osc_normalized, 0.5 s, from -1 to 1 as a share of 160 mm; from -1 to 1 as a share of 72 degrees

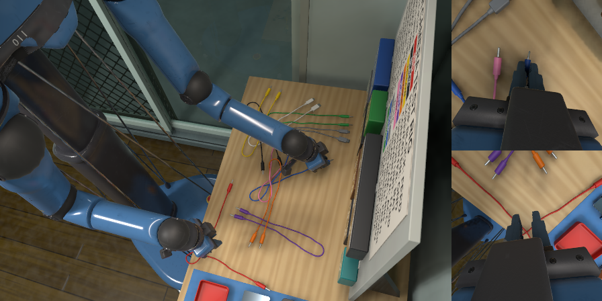R 320 -167 96, 18 23 -95, 78 -63 0, 20. L 575 183 19, 38 27 -89, 57 -82 0, 8. Base. Camera 599 -380 1156, -27 41 -87, 95 28 -16

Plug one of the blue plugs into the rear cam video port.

[0.000, 0.000, 0.000, 0.000, 0.000, 0.000, 0.58, -0.001, -0.391, 0.355, 0.002, -0.001, -0.126, 1.00, 0.000, 0.000, 0.000]
